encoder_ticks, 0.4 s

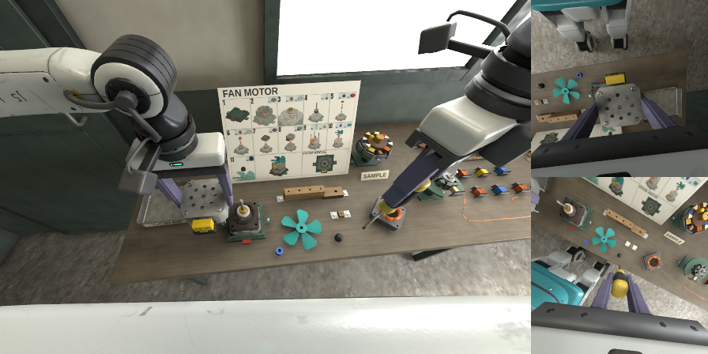R joints 107 61 -79 132 -66 103 -130, 303 -228 1082, 0 0 -100, 41 -91 0, 29. L joints 98 39 -90 126 -83 90 -89, 341 121 995, 1 -1 -100, -8 100 -1, 88. Torso joints 392. Base. Head -1 54. Camera 144 -1 1351, 59 -1 -81, -2 -100 0
3260,2745,1147,3555,1293,3218,573,29,3158,2493,1024,3477,1105,3072,1035,88,392,0,0,2048,2037,2662

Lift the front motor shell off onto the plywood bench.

3256,2747,1144,3558,1287,3215,573,0,3099,2665,971,3600,1013,3039,985,76,395,0,0,2048,2037,2661
